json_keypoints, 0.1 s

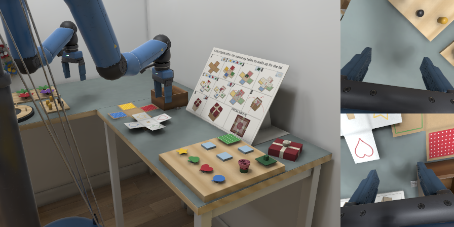R 514 -81 85, 1 1 -100, 25 97 1, 74. L 361 373 128, 0 0 -100, -25 97 0, 94. Base. Camera -368 -1041 533, 64 67 -37, 71 -70 -3
{"right": {"points": [512.8, -82.4, 205.4, 501.9, -126.9, 85.0, 525.2, -35.8, 85.9]}, "left": {"points": [360.9, 373.5, 248.1, 346.2, 428.3, 128.0, 375.1, 318.0, 128.2]}, "base": [0.0, 0.0, 0.000]}

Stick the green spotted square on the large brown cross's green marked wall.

{"right": {"points": [505.6, -137.9, 204.6, 493.6, -183.0, 84.4, 517.6, -92.0, 84.7]}, "left": {"points": [360.9, 373.7, 247.9, 346.2, 428.6, 127.8, 375.1, 318.3, 128.0]}, "base": [0.2, 0.1, 0.000]}
